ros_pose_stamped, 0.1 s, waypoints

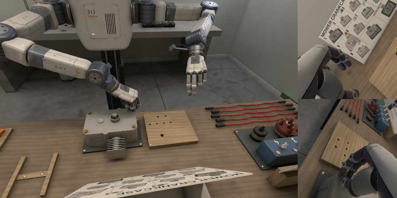R 458 98 116, 1 5 -100, 12 99 5, 0, tips 16 41 122, 24 55 125, 5 55 124, -10 41 57, -22 41 51. L 489 360 218, 32 10 -94, -86 44 -25, 50, tips 15 -15 124, 24 -79 126, 6 -79 125, -10 -40 66, -21 -39 60. Base. Camera 991 80 604, -76 14 -63, 16 99 3
right_pose: {position: {x: 0.4584, y: 0.0985, z: 0.1158}, orientation: {x: 0.061, y: 0.998, z: 0.025, w: 0.002}}
right_gripper: {position: 0.0000}
right_thumb: {thumb_x: 0.0157, thumb_y: 0.0407, thumb_z: 0.1222}
right_index: {index_x: 0.0241, index_y: 0.0553, index_z: 0.1245}
right_middle: {middle_x: 0.0053, middle_y: 0.0552, middle_z: 0.1244}
right_ring: {ring_x: -0.0099, ring_y: 0.0411, ring_z: 0.0567}
right_little: {little_x: -0.0224, little_y: 0.0414, little_z: 0.0512}
left_pose: {position: {x: 0.4894, y: 0.3602, z: 0.2182}, orientation: {x: -0.529, y: 0.831, z: -0.045, w: 0.165}}
left_gripper: {position: 0.0497}
left_thumb: {thumb_x: 0.0146, thumb_y: -0.0146, thumb_z: 0.1244}
left_index: {index_x: 0.0235, index_y: -0.0793, index_z: 0.1256}
left_middle: {middle_x: 0.0061, middle_y: -0.0793, middle_z: 0.1254}
left_ring: {ring_x: -0.0096, ring_y: -0.0404, ring_z: 0.0660}
left_little: {little_x: -0.0213, little_y: -0.0392, little_z: 0.0595}
base: {forward: 0.0000, left: 0.0000, turn_left: 0.000}

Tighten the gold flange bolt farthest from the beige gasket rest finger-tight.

right_pose: {position: {x: 0.4575, y: 0.1005, z: 0.1118}, orientation: {x: 0.253, y: 0.967, z: 0.023, w: 0.004}}
right_thumb: {thumb_x: 0.0159, thumb_y: 0.0438, thumb_z: 0.1213}
right_index: {index_x: 0.0229, index_y: 0.0537, index_z: 0.1238}
right_middle: {middle_x: 0.0058, middle_y: 0.0545, middle_z: 0.1236}
right_ring: {ring_x: -0.0099, ring_y: 0.0431, ring_z: 0.0557}
right_little: {little_x: -0.0217, little_y: 0.0408, little_z: 0.0513}
left_pose: {position: {x: 0.4905, y: 0.3609, z: 0.2174}, orientation: {x: -0.530, y: 0.830, z: -0.043, w: 0.165}}
left_gripper: {position: 0.0498}
left_thumb: {thumb_x: 0.0146, thumb_y: -0.0147, thumb_z: 0.1244}
left_index: {index_x: 0.0235, index_y: -0.0795, index_z: 0.1256}
left_middle: {middle_x: 0.0060, middle_y: -0.0798, middle_z: 0.1253}
left_ring: {ring_x: -0.0099, ring_y: -0.0401, ring_z: 0.0654}
left_little: {little_x: -0.0211, little_y: -0.0390, little_z: 0.0595}
base: {forward: 0.0000, left: -0.0002, turn_left: 0.000}
